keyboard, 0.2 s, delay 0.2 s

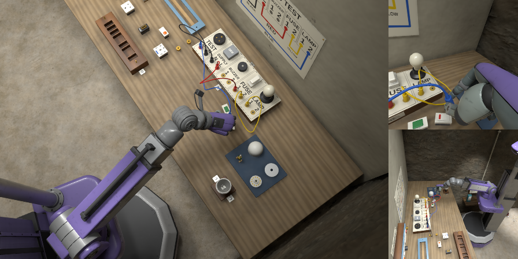R 52 1251 429, 17 88 43, 95 -3 -32, 0, tips 14 40 122, 16 63 122, 7 33 72, -8 29 66, -17 31 58. Base. Camera 1391, -5 96 29, 100 6 0

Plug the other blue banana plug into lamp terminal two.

> d13 f3 w1 i5 e6 l3 index 0 -2 0
